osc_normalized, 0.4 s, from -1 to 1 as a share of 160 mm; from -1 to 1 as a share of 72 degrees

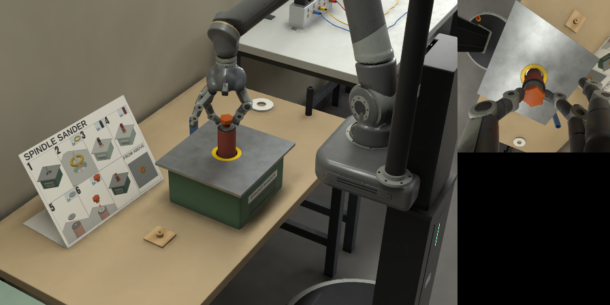R 479 80 1003, -1 1 -100, 90 44 -1, 31, tips 0 -28 175, 30 94 176, 0 26 178, -30 95 176. Base. Camera -483 1661 2119, 43 -71 -56, -86 -52 0

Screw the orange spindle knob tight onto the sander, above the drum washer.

[0.000, -0.006, -0.001, 0.005, -0.003, -0.602, 0.79, 0.000, 0.000, 0.000, 0.000, 0.000, 0.000, 0.000, 0.000, 0.000, 0.000, 0.000, 0.000, 0.000, 0.000, 0.000]
